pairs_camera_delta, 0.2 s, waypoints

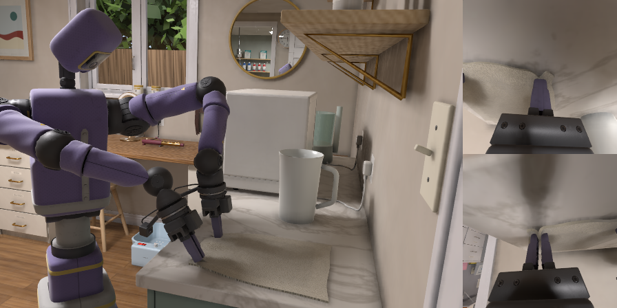R -72 216 809, 47 88 2, 30 -18 94, 5. L -33 193 930, 13 98 16, 29 -19 94, 0. Camera 1280, 4 -98 -21

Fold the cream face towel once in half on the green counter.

R: position x=+0 y=+3 z=+2 rotation rx=+0.3 ry=-0.4 rz=-0.1 grip=+1 | L: position x=+0 y=+2 z=+0 rotation rx=+0.1 ry=+0.2 rz=+0.1
